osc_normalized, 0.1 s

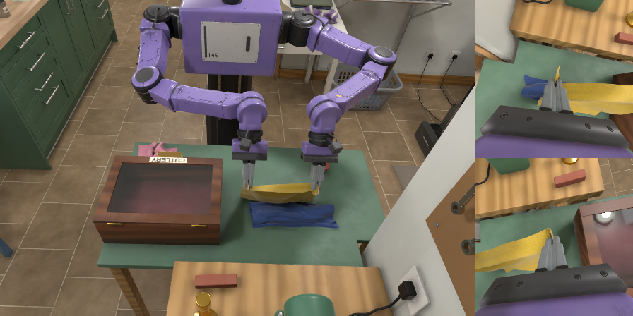R 612 64 193, 52 0 -85, 1 -100 0, 2. L 607 260 187, 52 0 -85, 1 -100 0, 3. Base. Camera 1200 9 931, -68 2 -73, -1 100 4

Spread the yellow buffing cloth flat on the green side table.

[-0.001, 0.001, 0.027, 0.000, -0.040, 0.000, 1.00, 0.000, 0.000, 0.029, 0.000, -0.041, 0.001, 1.00, 0.000, 0.000, 0.000]
